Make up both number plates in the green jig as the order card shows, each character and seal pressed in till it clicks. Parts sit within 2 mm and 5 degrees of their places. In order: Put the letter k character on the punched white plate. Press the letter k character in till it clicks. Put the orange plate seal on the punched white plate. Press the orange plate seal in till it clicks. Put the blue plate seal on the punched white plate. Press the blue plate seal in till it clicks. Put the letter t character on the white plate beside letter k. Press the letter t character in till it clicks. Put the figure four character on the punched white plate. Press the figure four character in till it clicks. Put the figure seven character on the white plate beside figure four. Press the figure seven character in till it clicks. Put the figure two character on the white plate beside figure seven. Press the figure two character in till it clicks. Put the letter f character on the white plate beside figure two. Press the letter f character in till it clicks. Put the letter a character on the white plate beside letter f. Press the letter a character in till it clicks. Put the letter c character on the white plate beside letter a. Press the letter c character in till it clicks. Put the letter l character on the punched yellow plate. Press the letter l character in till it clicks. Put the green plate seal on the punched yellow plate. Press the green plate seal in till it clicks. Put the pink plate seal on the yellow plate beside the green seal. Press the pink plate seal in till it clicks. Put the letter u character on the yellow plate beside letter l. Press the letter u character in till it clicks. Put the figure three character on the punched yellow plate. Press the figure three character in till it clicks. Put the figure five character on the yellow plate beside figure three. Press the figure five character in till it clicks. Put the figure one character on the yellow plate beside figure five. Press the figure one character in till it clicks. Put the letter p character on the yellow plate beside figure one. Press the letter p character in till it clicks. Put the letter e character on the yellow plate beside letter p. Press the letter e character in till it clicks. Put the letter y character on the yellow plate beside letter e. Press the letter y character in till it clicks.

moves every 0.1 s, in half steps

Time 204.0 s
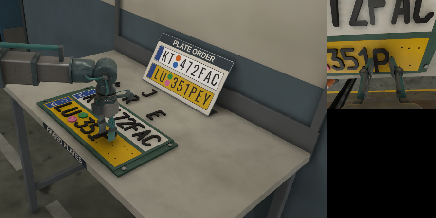C531 R461671489500600500568500427039e436614487

hold
hold
hold
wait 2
R500508500
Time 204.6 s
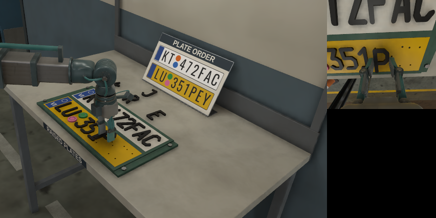C531 R460672489500600500568500427039e435614487

R499516502
R501520503
R501518503
R500514500
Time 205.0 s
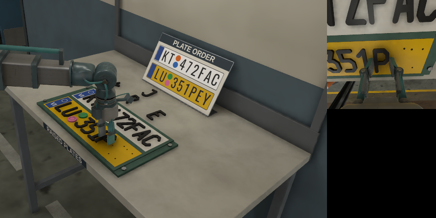C531 R460674489500600500568500427039e436616487

R500512500
hold
hold
R500504500
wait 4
R500504500500500500510
R500504500500500500508
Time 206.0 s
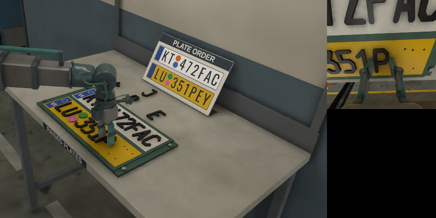C531 R460676489500600500568500427039e435617487

hold
hold
hold
hold
